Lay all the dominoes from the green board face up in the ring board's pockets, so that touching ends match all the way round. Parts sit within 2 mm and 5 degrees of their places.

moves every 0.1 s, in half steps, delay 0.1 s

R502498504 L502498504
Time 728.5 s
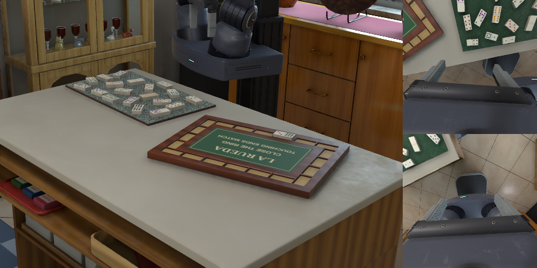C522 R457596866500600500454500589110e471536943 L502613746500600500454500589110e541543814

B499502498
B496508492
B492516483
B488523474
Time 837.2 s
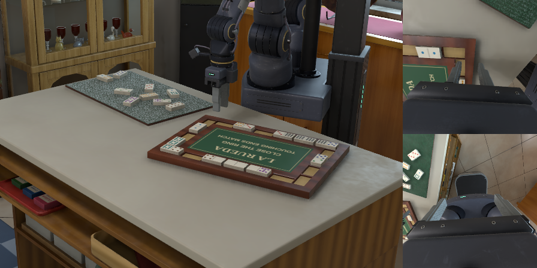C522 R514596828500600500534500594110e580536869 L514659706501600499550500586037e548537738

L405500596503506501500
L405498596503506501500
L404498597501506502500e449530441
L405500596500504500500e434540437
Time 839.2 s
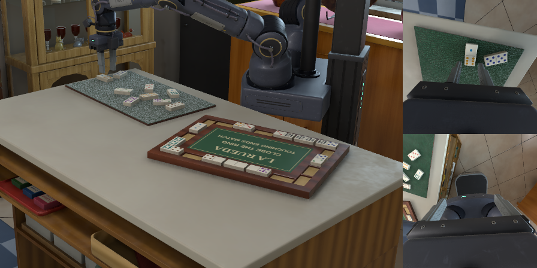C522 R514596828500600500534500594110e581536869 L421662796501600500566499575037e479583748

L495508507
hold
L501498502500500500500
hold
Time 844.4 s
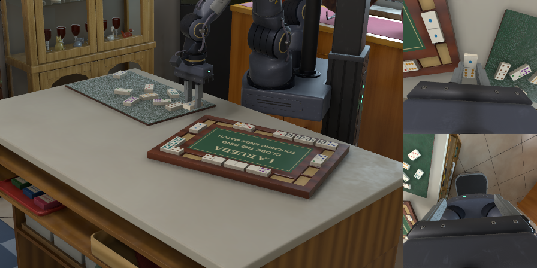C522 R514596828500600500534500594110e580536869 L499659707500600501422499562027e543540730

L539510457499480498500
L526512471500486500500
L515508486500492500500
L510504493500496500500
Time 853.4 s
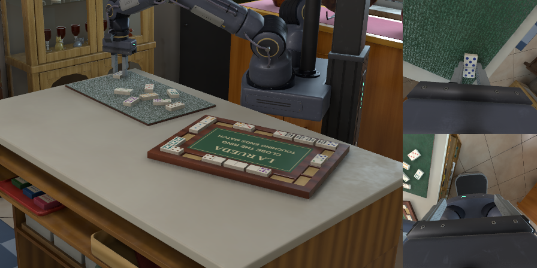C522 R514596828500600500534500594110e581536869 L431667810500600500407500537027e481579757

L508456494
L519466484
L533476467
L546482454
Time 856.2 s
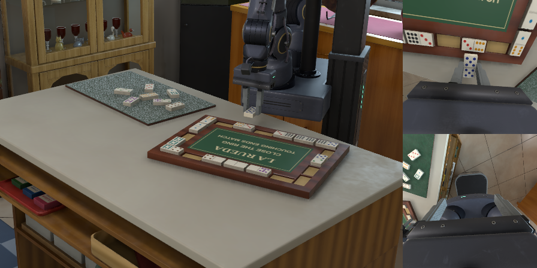C522 R514596828500600500534500594110e580536869 L542659693499600501410499544027e552537740

L593500401
L590500404e454540420
L591498406497504499500
L591498406
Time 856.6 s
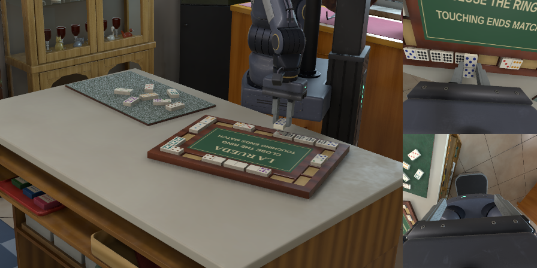C522 R514596828500600500534500594110e580536869 L561659673500600501410500544027e540543725

L585500411
L578504419500502500500
L565506433
L552510448
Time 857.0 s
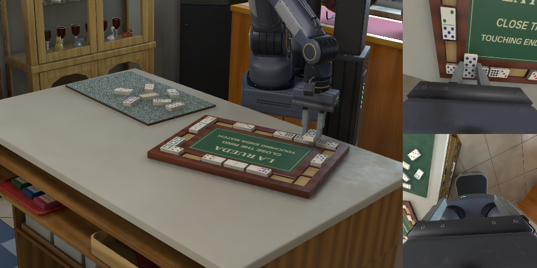C522 R514596828500600500534500594110e580536869 L578659655500600501411499546027e539555707

L537510463
L524510476
L513508486
L506506495
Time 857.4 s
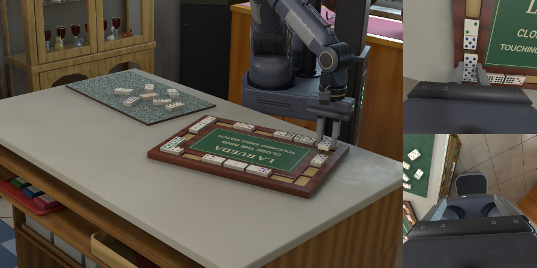C522 R514596828500600500534500594110e580536869 L586662647500600501411500546027e542563698

hold
L503500501
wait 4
L499498503
hold
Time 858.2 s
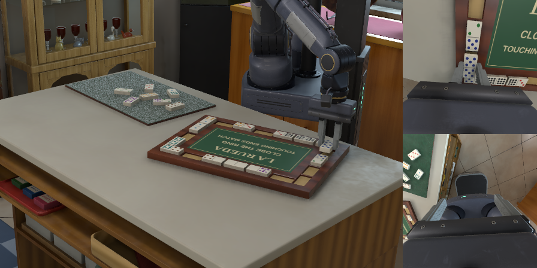C522 R514596828500600500534500594110e580536869 L586662647500600500411500546027e543563697

L499498503
hold
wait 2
L501508502
L502518504
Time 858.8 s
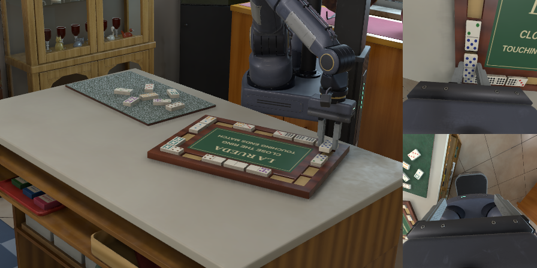C522 R514596828500600500534500594110e580536869 L586662647500600500411500546027e542563698

L502520504
L501512502
L501508502
L501506502
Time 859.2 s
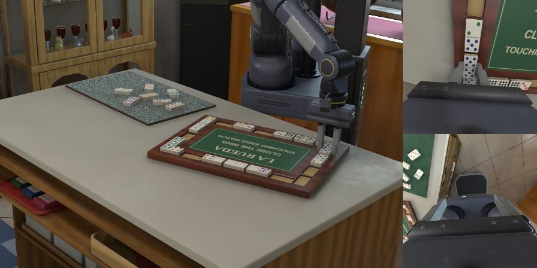C522 R514596828500600500534500594110e580536869 L586666647500600500411500546027e543565696

hold
hold
L501500502500500500510
hold
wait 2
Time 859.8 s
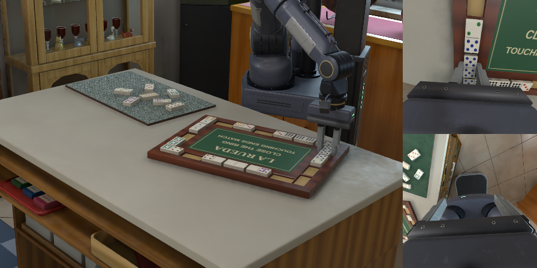C522 R514596828500600500534500594110e580536869 L586667647500600500411500546027e543565696

hold
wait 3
L500484500
L499470503
L494466510
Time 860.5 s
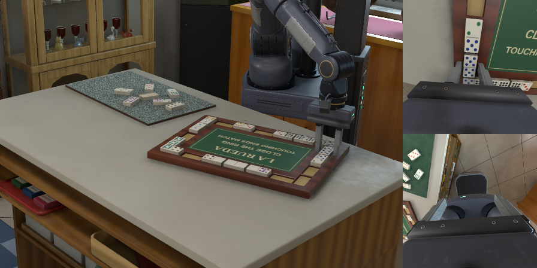C522 R514596828500600500534500594110e580536869 L586665647500600500411500546037e542563697

L483472520500498500500
L468476534500496500500
L453484549500494500500
L435490567500494500500
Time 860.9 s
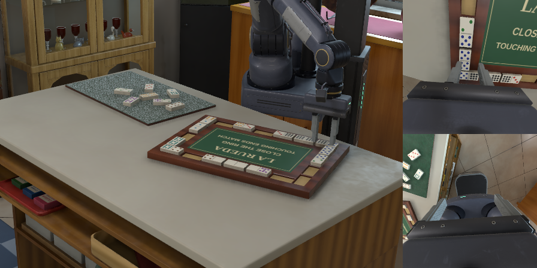C522 R514596828500600500534500594110e580536869 L581660652500600500411500545037e540556705

L421494583500492500500
L412496595500490500500
L408498597503488501500
L405498599503488501500
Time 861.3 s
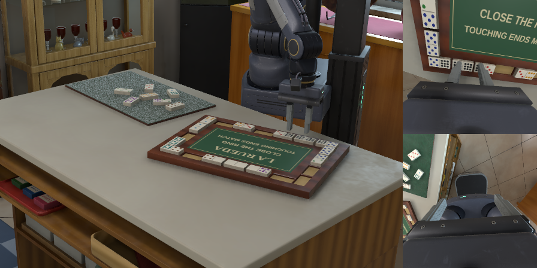C522 R514596828500600500534500594110e580536869 L566659667500600499408501540037e538547718

L405498599500490500500
L404498601500490500500
L405498600501488502500
L404498601501488502500
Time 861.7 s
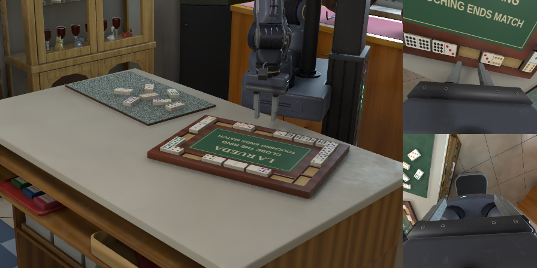C522 R514596828500600500534500594110e580536869 L546659688501600500405501533037e548538736

L405498600501488502500
L405498600502488499500
L402498602502486499500
L403500600501486502500
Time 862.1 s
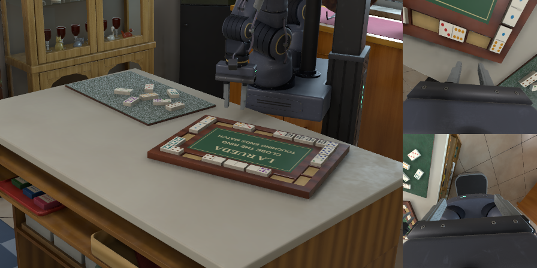C522 R514596828500600500534500594110e580536869 L525659709501600499403501525037e556536742

L404500601501488502500
L404500601503488501500
L403500600503488501500
L400500603503488501500
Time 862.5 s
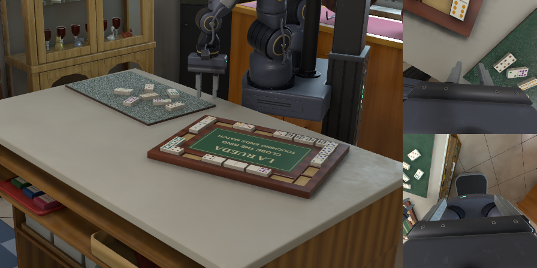C522 R514596828500600500534500594110e580536869 L502658732500600499401501516037e548539734

L402500602503486501500
L402500602503486501500
L405500599501488502500e396540482
L411502593501490502500
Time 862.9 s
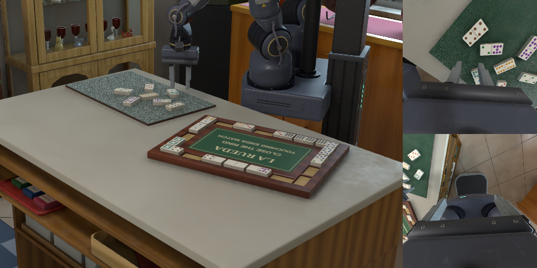C522 R514596828500600500534500594110e580536869 L483659750500600500400501508037e533543729

L420504584501490502500
L435508570500490500500
L448512556
L464516539501496502500
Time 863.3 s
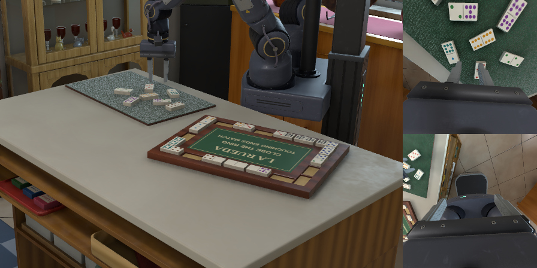C522 R514596828500600500534500594110e580536869 L466660768500600499400500501037e513552730

L476516528501496502500
L486512516
L493508508
hold
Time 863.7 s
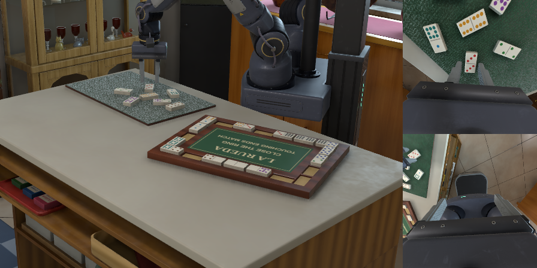C522 R514596828500600500534500594110e580536869 L459663775500600500400500498037e505556734

hold
hold
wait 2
L504500500
hold
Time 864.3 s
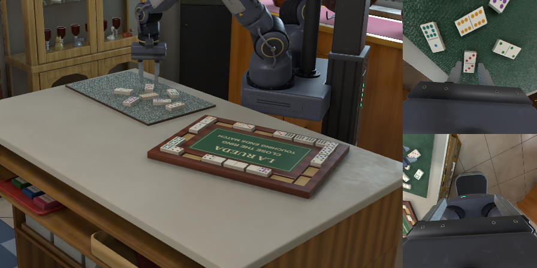C522 R514596828500600500534500594110e580536869 L459664775500600500400500498037e505556734

L502498499
hold
hold
L503510501
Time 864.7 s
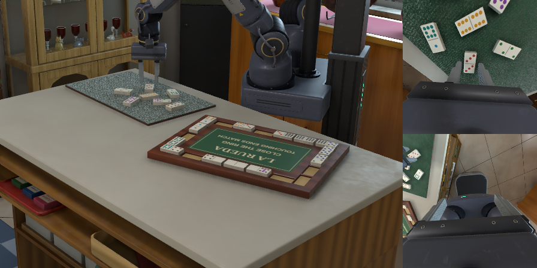C522 R514596828500600500534500594110e580536869 L459664774500600500400500498037e505556734

L503522501
L503524501
L503516501e488512495
L503508501
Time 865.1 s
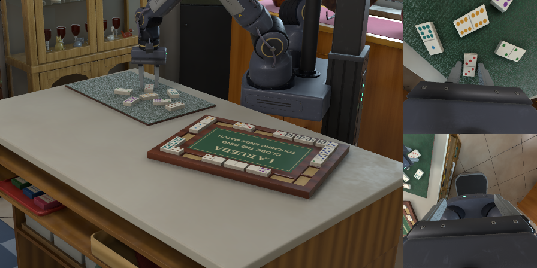C522 R514596828500600500534500594110e580536869 L459668775500600500400500498037e502558734

hold
hold
L503498501500500500478
L502500499
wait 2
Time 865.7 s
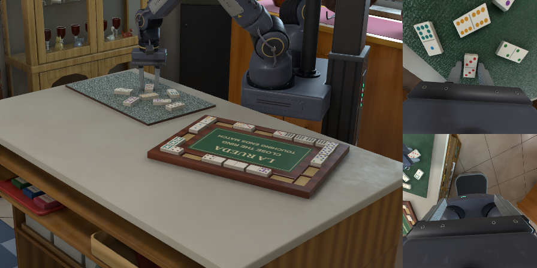C522 R514596828500600500534500594110e580536869 L460669775500600500400500498037e502559733

hold
hold
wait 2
L501478502
L503458501
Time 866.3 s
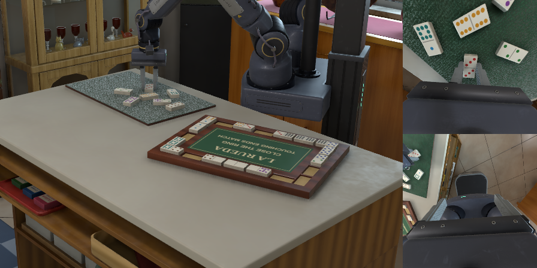C522 R514596828500600500534500594110e580536869 L459669774500600500400500498027e502559733

L510456493500498500500
L519468484500494500500
L533476467500490500500
L546482454500484500500
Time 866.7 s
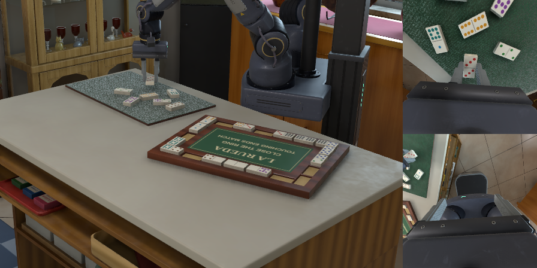C522 R514596828500600500534500594110e580536869 L461661773500600500400500496027e508554732

L562488437500478500500
L572494422500474500500
L584496410500472500500
L590498404500470500500
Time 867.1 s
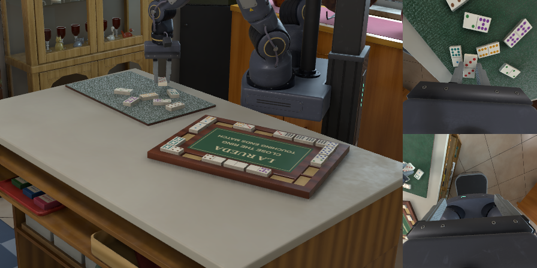C522 R514596828500600500534500594110e580536869 L473659760500600500402500482027e522547729

L591498406500470500500
L592498403499468498500
L590498404499468498500
L592498403499468498500
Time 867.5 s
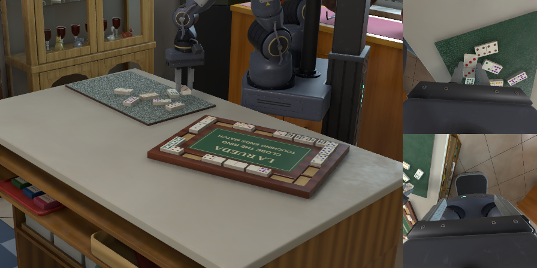C522 R514596828500600500534500594110e580536869 L492659740500600501408500460027e542540731

L592498403499468498500
L592498403499468498500
L591498401498470501500
L591498401498470501500
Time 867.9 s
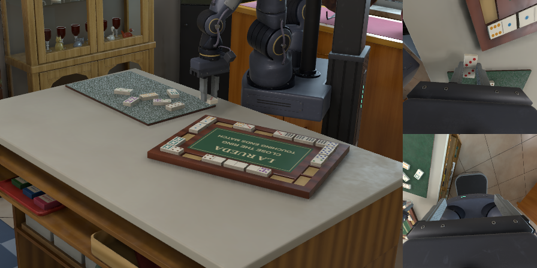C522 R514596828500600500534500594110e580536869 L511659719500600501420500440027e553537739

L591498401499470498500
L588500405499470498500
L586502409499470498500
L578504415499474498500
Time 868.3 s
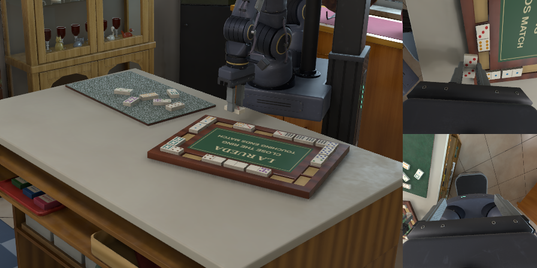C522 R514596828500600500534500594110e580536869 L532659697499600501438500422027e550537738

L564506429499478498500
L552510444499482498500
L539510462499488498500
L527510475499492498500
